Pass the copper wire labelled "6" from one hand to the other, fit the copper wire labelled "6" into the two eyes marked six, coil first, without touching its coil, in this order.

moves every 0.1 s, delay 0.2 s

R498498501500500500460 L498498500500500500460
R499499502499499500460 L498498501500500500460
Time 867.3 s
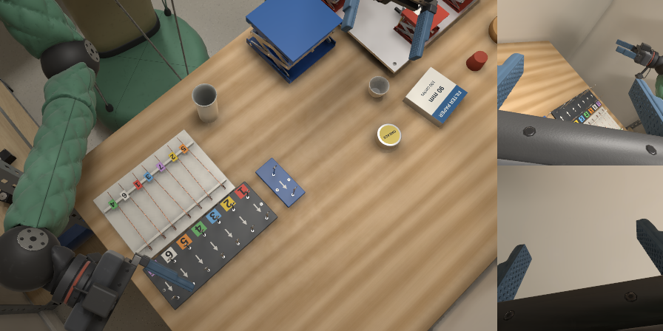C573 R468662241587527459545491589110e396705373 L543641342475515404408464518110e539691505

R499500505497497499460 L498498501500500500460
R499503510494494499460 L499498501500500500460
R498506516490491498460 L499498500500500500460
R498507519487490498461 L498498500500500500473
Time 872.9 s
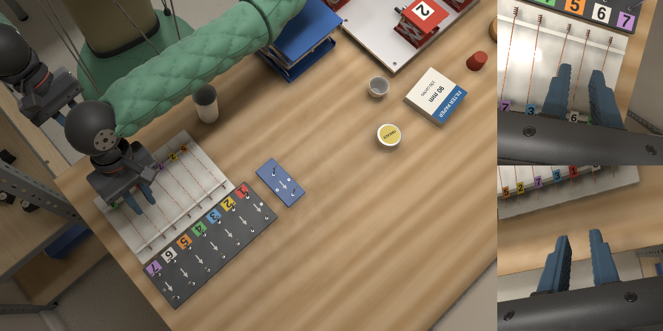C573 R412707331545580461426509433020e313725433 L443711295520590461427487433021e519670406

hold
hold
hold
hold
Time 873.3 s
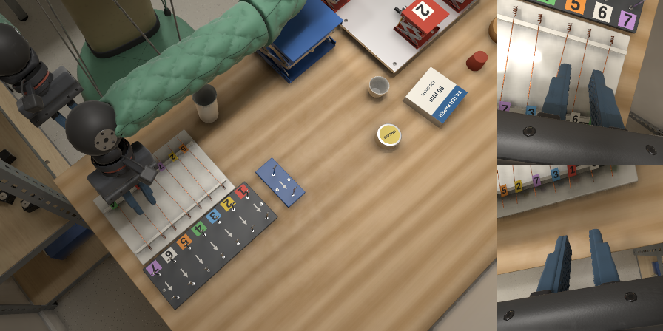C573 R412707331545581461426509433020e313725432 L443711295520590461427487433021e520670406

R500498502
R500497503 L500497502
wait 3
L498502501499500500492
L495507501
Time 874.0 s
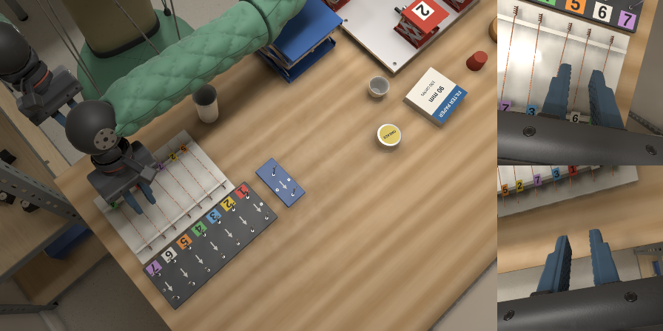C573 R412706332545581461426509433020e313725432 L443710295520590461427486433021e520670406

L492514501
L492520499
L496522497
L500520495
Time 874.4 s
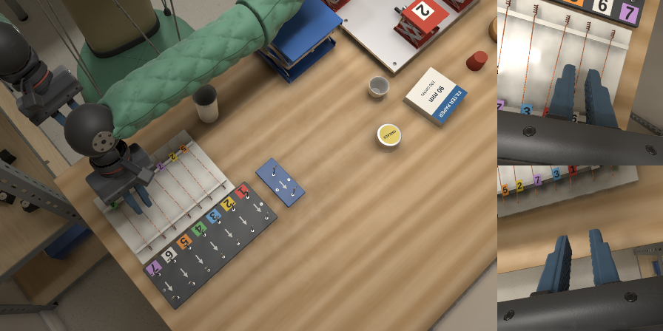C573 R412706332545581461426509433020e313725432 L440716295520590460427486433013e517672407

L502516495
L503513496
L503508497
L502503498
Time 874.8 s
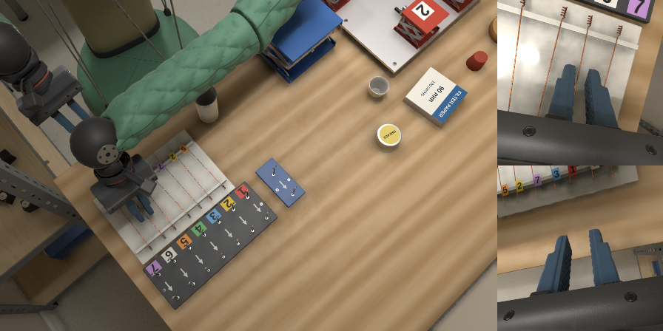C573 R412706332545581461426509433020e313725432 L441724292520590460427486433013e515675407

hold
L500499501
hold
hold
L501498501500500500488
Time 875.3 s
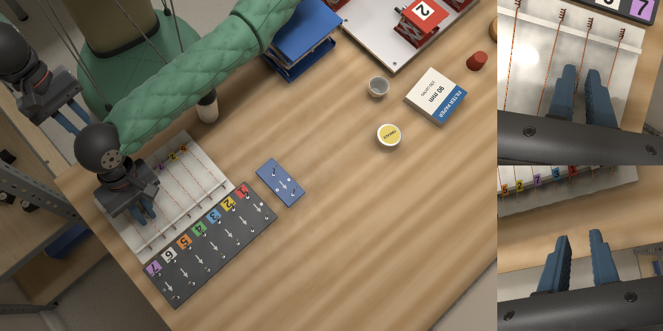C573 R412706332545581461426509433020e313725432 L441726291520590460427486433013e514675407

hold
hold
hold
L500498502
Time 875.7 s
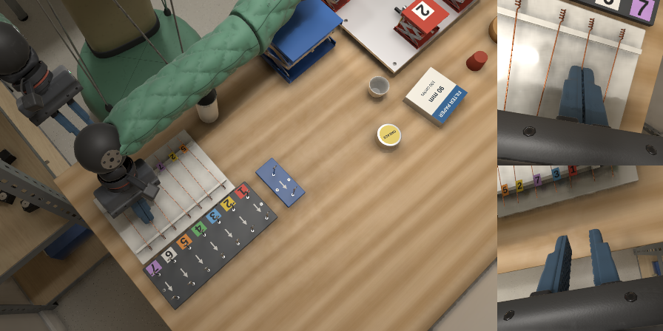C573 R412706332545581461426509433020e313725432 L441726291520590460427486433000e514675407

L500493502
L500487501
L500476500499500501500
R501498500 L500467500498500502500
R503495496500500499500 L501460500494500506500
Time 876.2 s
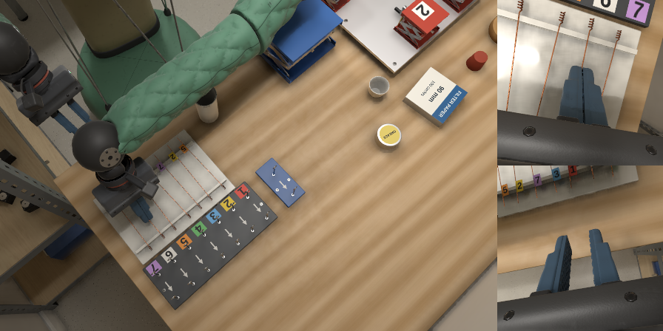C573 R412706332545581461426509433020e313725432 L441721291519590460427485433000e515674406

R506490490500500497500 L502459499491500510500
R512483481500501494500 L505465497489500512500
R518478471499501491500e529505474 L506472496488500512500
R521476465499501490500e533504470 L507483496487500513500
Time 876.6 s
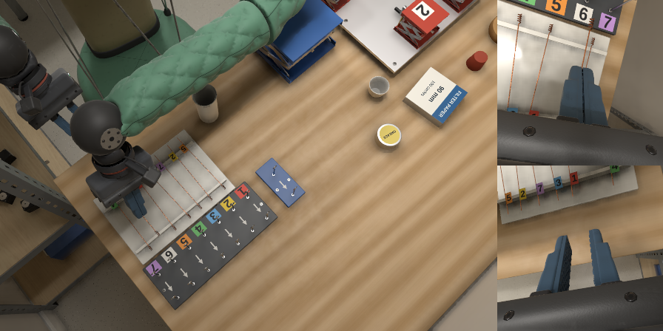C573 R415703327548579461426512433020e317726428 L442705290508586450430469435000e521672410

R522477465500501490500e532502468 L509489496487501513500
R522484469500501491500e529501472 L510493497488501512500
R521493475500501493500e524501480 L509495498490500510500
R515501485e516500490 L506497499493500507500
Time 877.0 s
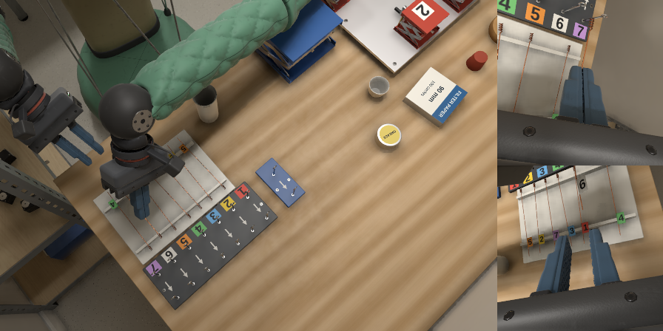C573 R423695312558571460428522434020e329727416 L445700288493577436438447443000e526677420

R510504493499500498500e510500495 L504497500495500504500
R504503499 L501498501497500502500
R501501501 L500499501
hold
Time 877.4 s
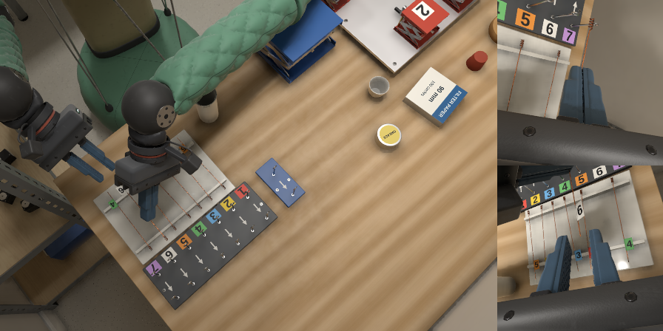C573 R428696307560569460428524434020e332728414 L447700287487571431442438447000e528680425

hold
R500499501
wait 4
R501501500
R503503499
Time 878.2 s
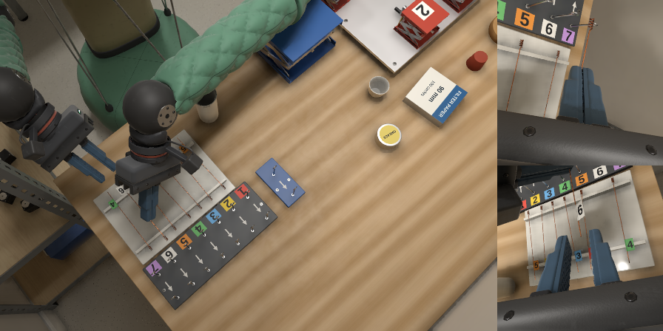C573 R428696307560569459428524434020e332728415 L447700287487571431442438447000e528680425

R506506498
R508507497
R507507496
R506506496500500501500
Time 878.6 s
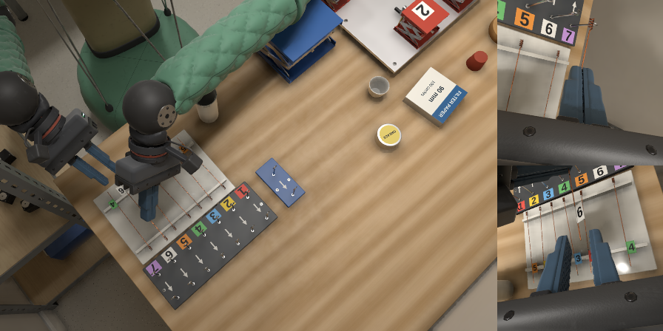C573 R430699306560569459428524434020e333728414 L447700287487571431442438447000e528680425

R504503498
R503501500500500500500
R501500500
hold
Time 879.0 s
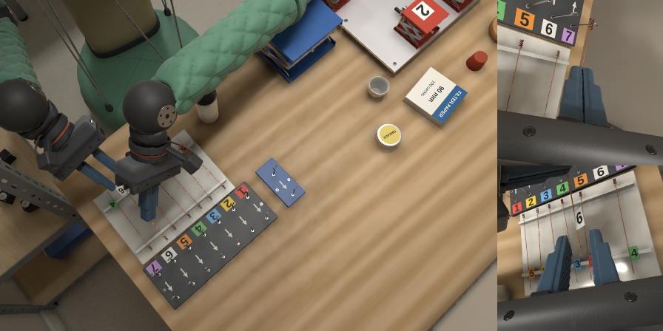C573 R432701304560569460428524435020e334728414 L447700287487571431442438447000e528680425

L499499501
R500498501500500500497
R500498501500500500496
hold
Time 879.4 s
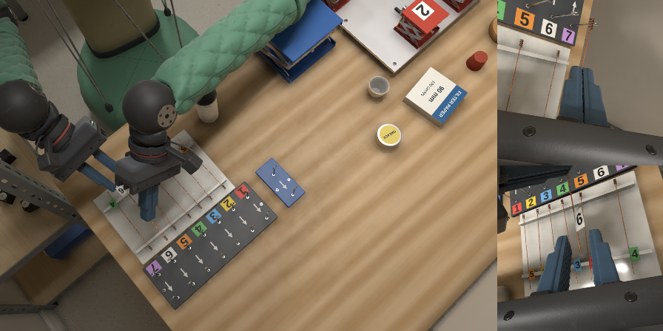C573 R432701304560569460428524435017e334728414 L447700287487571431442438447000e527680425

R500499502500500500497
hold
R500499501500500500497
hold
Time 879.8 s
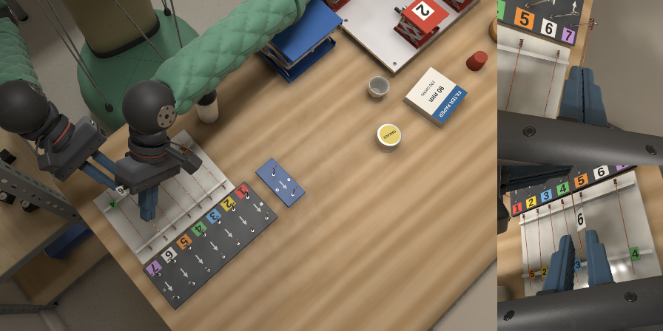C573 R432701304560569460428524435013e334728414 L447700287487571431442438447000e527680425

R500498501500500500497
hold
R500498501500500500497
hold
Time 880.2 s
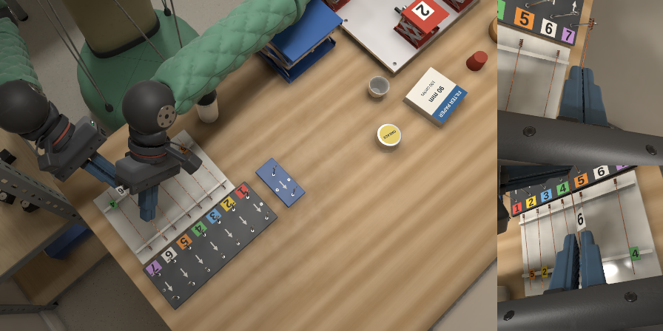C573 R432701304560569460428524435005e334728413 L447700287487571431442438447000e527680425

hold
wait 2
L500498502500500500520
hold
hold
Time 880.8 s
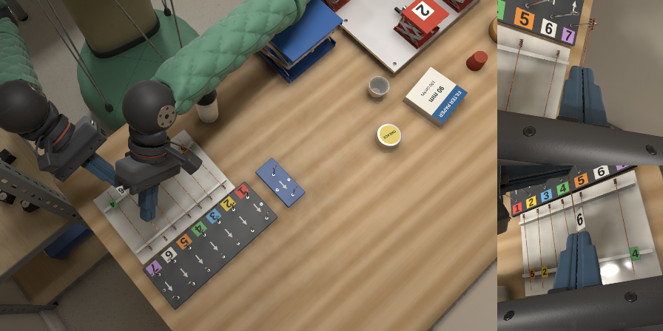C573 R432701304560569460428524435000e334728413 L447700287487571431442438447000e527680425

hold
L501496504500500500540
L502491509500500500540
R499501501499500500500 L511488510498500502529
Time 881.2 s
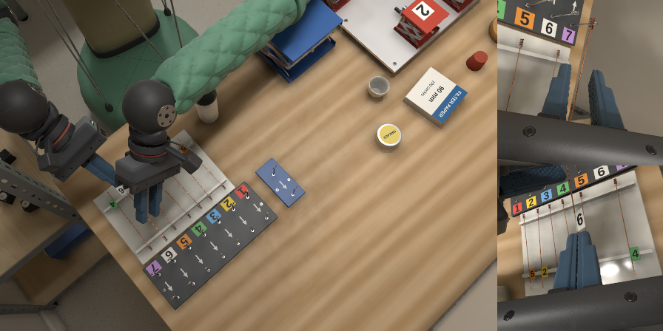C573 R432701304560569460428524435000e335728413 L447700287487571431442438447031e528680426

R497504501498500501500 L526490507496501505500e518494519
R495511499497500503500 L538494502495502507500e522493524
R492520497496500504500 L544499497494502508500e521493524
R492525495496500504500 L542503494494502508500
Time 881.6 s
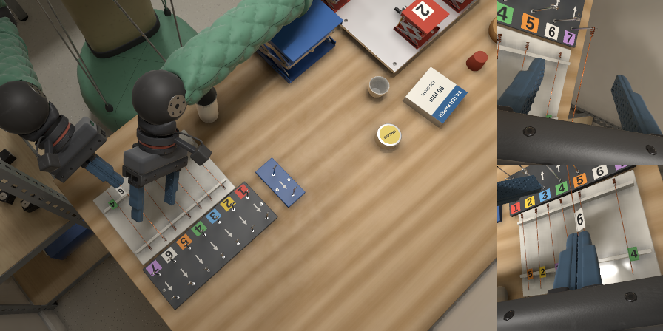C573 R431703304559569459428523434000e332728414 L454696290484568429445434449070e535678433

R495522493497500503500 L537502493495502507500
R497517492497500503500 L529502495496501506500
R499511494 L520501497497501504500
R499506497 L510500499498501502500
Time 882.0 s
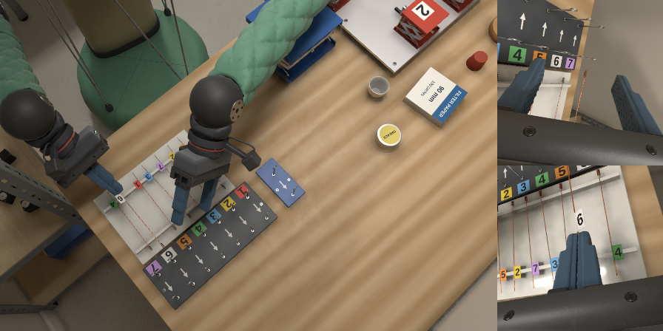C573 R429713301556570456427515433000e328727416 L471697287474561425451425456070e541676441

L504498500499500501500
hold
hold
hold
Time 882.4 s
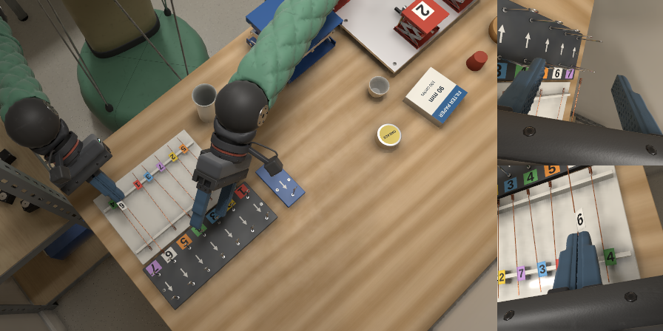C573 R429715300555570455427514433000e327727416 L475698286472558424454422458070e542676443

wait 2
L499499500
R499498500
L499499501
L499499501
hold
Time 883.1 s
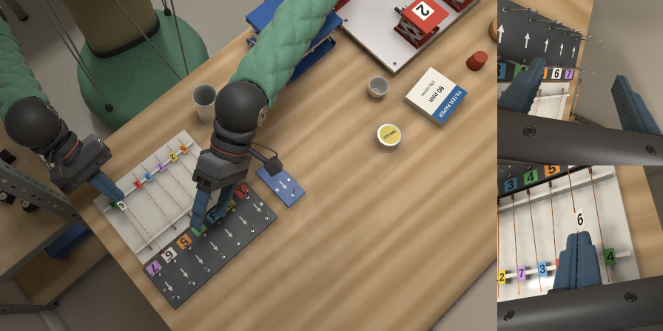C573 R429715300555570455427514433000e327727416 L475698286472558424453422458070e542676442

hold
R500499501
R501499501
R502499500
R502499499
R503499498
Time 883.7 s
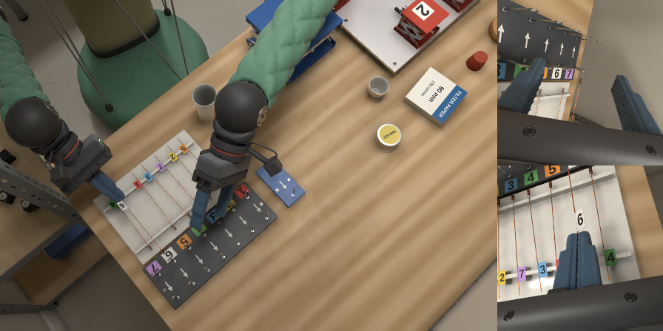C573 R429715300555570455427514433000e328727416 L475698286472558424453422458070e542676442

R504499497
R504499495
R504498494
R505498494
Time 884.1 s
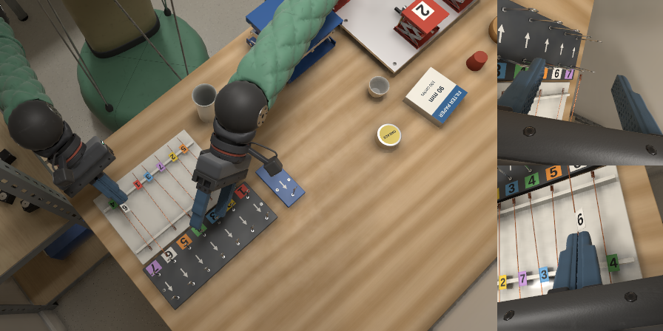C573 R431715298555570455427514433000e329727414 L475698286472558424453422458070e542676442

R507499494
R508499493e514500491
R509498491
R509498490
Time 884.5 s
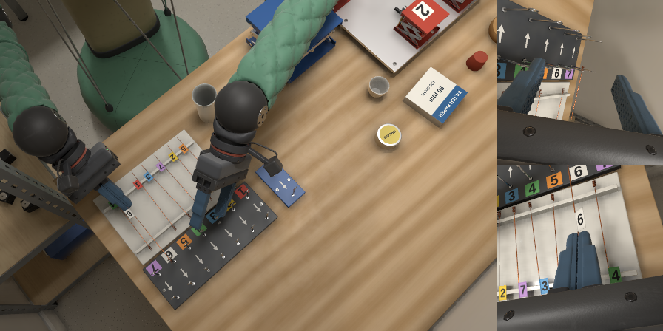C573 R434715295555570455427514433000e332727411 L475698286472558424453422458070e542676442

R509499490
R509499491
R509498492
R506498494
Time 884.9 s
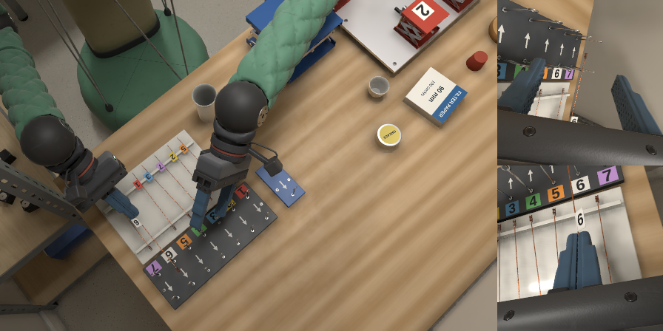C573 R438715290555570455427514433000e337727407 L475698286472558424453422458070e542676442

R503498497
R501498499
hold
hold
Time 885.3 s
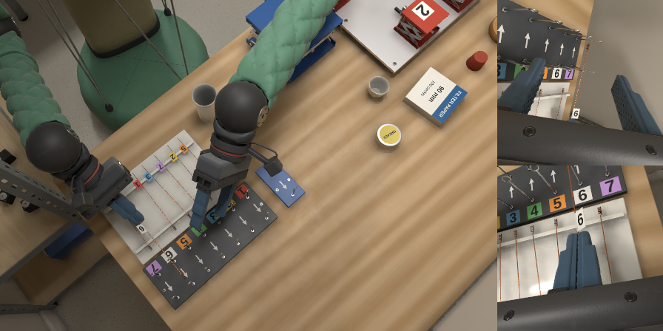C573 R440715288555570455427514433000e338727405 L475698286472558424453422458070e542676442

hold
R500499501
R501499501
R502499500
R502498498
R502498497
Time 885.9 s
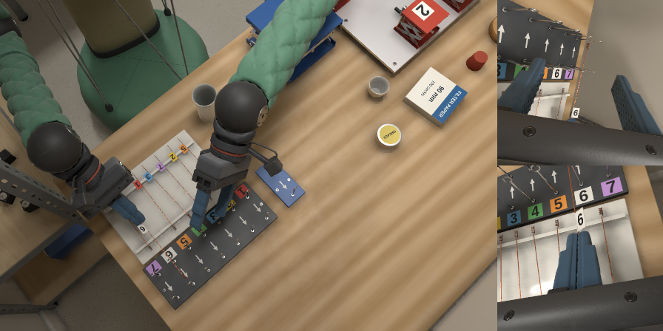C573 R440715288555570455427514433000e339727405 L475698286472558424453422458070e542676442

R503499497
R504499496
R505499495
R505498494
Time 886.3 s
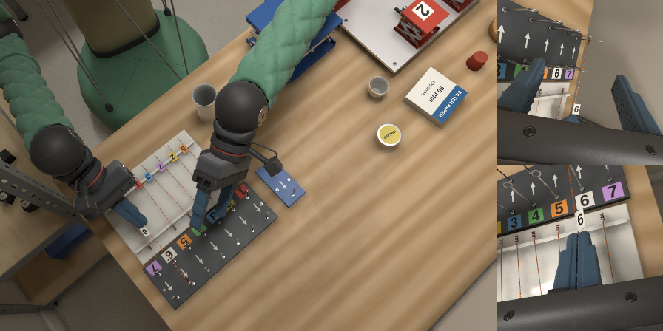C573 R442715287555570455427514433000e340727403 L475698286472558424453422458070e542676442

R506498494
R507498493
R508499492
R508499490
